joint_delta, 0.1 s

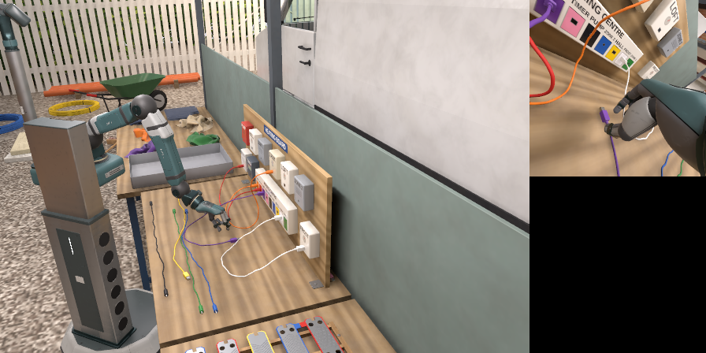R joints 88 59 108 -42 3, 95 -599 58, 5 -31 -95, -2 -95 31, 14, tips 15 26 124, 16 67 125, 6 44 74. Torso joints 707. Base. Camera -1245 -1406 964, 83 38 -40, 40 -92 -4

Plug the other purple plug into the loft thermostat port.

R506511507465588500t500500500i500500500m500500501 B500500500
